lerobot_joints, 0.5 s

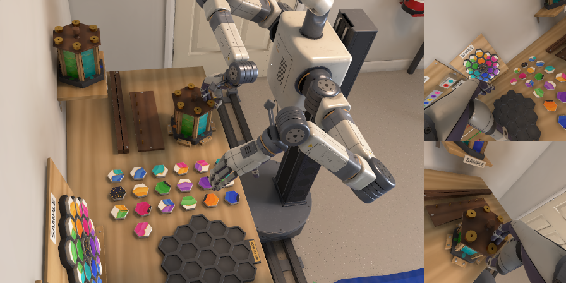R joints 118 -9 -101 99 106 -107 164, 385 68 169, -1 0 -100, 46 -89 0, 35, tips 15 22 125, 24 72 125, 6 71 126, -10 40 65, -22 40 58. L joints 88 93 -52 105 92 -89 13, 429 500 308, 0 0 -100, -100 0 0, 96, tips 15 12 123, 21 -106 124, 4 -106 125, -13 -107 122, -28 -104 102. Torso joints 624. Base. Camera 723 1140 1197, -22 -64 -74, -97 21 11
{"right_j1.pos": 117.6, "right_j2.pos": -9.2, "right_j3.pos": -101.2, "right_j4.pos": 98.6, "right_j5.pos": 106.1, "right_j6.pos": -107.3, "right_j7.pos": 163.7, "right_grip.pos": 36, "right_thumb_x.pos": 14.6, "right_thumb_y.pos": 21.9, "right_thumb_z.pos": 124.7, "right_index_x.pos": 23.6, "right_index_y.pos": 71.7, "right_index_z.pos": 124.9, "right_middle_x.pos": 6.4, "right_middle_y.pos": 71.4, "right_middle_z.pos": 125.6, "right_ring_x.pos": -9.8, "right_ring_y.pos": 40.2, "right_ring_z.pos": 65.4, "right_little_x.pos": -21.9, "right_little_y.pos": 40.0, "right_little_z.pos": 57.9, "left_j1.pos": 88.2, "left_j2.pos": 93.0, "left_j3.pos": -52.0, "left_j4.pos": 105.1, "left_j5.pos": 91.7, "left_j6.pos": -88.8, "left_j7.pos": 12.8, "left_grip.pos": 100, "left_thumb_x.pos": 15.1, "left_thumb_y.pos": 12.0, "left_thumb_z.pos": 123.1, "left_index_x.pos": 21.1, "left_index_y.pos": -105.7, "left_index_z.pos": 124.2, "left_middle_x.pos": 4.0, "left_middle_y.pos": -106.2, "left_middle_z.pos": 125.3, "left_ring_x.pos": -12.5, "left_ring_y.pos": -106.9, "left_ring_z.pos": 121.5, "left_little_x.pos": -28.1, "left_little_y.pos": -104.4, "left_little_z.pos": 102.2, "t1.pos": 624.5, "forward.pos": 0.0, "left.pos": 0.0, "turn_left.pos": 0.0}

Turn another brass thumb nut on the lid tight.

{"right_j1.pos": 115.4, "right_j2.pos": 7.1, "right_j3.pos": -96.4, "right_j4.pos": 122.3, "right_j5.pos": 76.1, "right_j6.pos": -88.6, "right_j7.pos": 114.6, "right_grip.pos": 36, "right_thumb_x.pos": 14.7, "right_thumb_y.pos": 22.0, "right_thumb_z.pos": 124.7, "right_index_x.pos": 23.6, "right_index_y.pos": 71.7, "right_index_z.pos": 124.8, "right_middle_x.pos": 6.4, "right_middle_y.pos": 71.1, "right_middle_z.pos": 125.5, "right_ring_x.pos": -9.8, "right_ring_y.pos": 40.2, "right_ring_z.pos": 65.7, "right_little_x.pos": -21.3, "right_little_y.pos": 39.4, "right_little_z.pos": 59.2, "left_j1.pos": 88.2, "left_j2.pos": 92.9, "left_j3.pos": -52.0, "left_j4.pos": 105.2, "left_j5.pos": 91.6, "left_j6.pos": -88.8, "left_j7.pos": 12.8, "left_grip.pos": 100, "left_thumb_x.pos": 15.1, "left_thumb_y.pos": 12.0, "left_thumb_z.pos": 123.1, "left_index_x.pos": 21.1, "left_index_y.pos": -105.7, "left_index_z.pos": 124.2, "left_middle_x.pos": 4.0, "left_middle_y.pos": -106.2, "left_middle_z.pos": 125.3, "left_ring_x.pos": -12.5, "left_ring_y.pos": -106.9, "left_ring_z.pos": 121.5, "left_little_x.pos": -28.1, "left_little_y.pos": -104.4, "left_little_z.pos": 102.2, "t1.pos": 624.7, "forward.pos": 0.0, "left.pos": 0.0, "turn_left.pos": 0.0}
